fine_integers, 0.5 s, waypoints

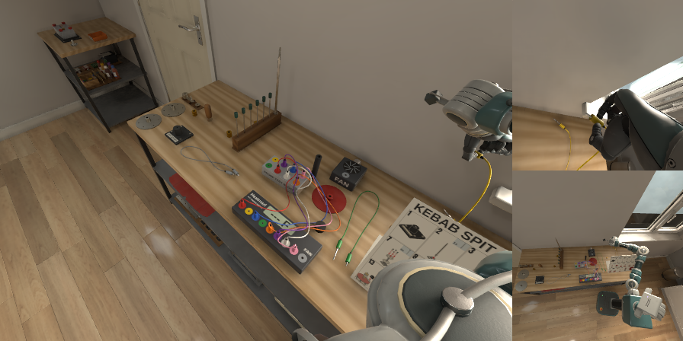R 191 -741 308, -26 -14 -96, -19 -96 19, 1, tips 18 35 105, 19 57 108, 7 46 63, -10 43 56, -22 42 51. Base. Camera 118 -47 740, 57 -33 -76, -51 -86 0
19091,-74083,30797,29388,-3141,-3612,89,1775,3516,10537,1877,5659,10752,651,4550,6254,-1003,4323,5554,-2200,4185,5056,0,0,0

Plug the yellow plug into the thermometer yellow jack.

20127,-74213,37760,28864,-2758,-2859,0,1906,4817,9917,2166,4209,9799,653,4553,6245,-1016,4350,5542,-2146,4134,5096,11,23,-3
